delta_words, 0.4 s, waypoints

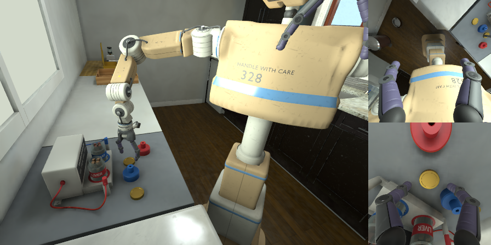R -228 559 674, 0 100 0, 86 0 -51, 76, tips 0 -47 146, 0 46 147. L 282 30 399, 0 100 0, -89 0 45, 126, tips 0 75 146, 0 -74 147. Base. Camera 609, 3 48 87, 100 -6 0

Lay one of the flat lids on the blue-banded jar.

R left 1 down 35 near 1 tipaway 0 open 1t500500500i500501500 L right 0 tipaway 0 B500500500
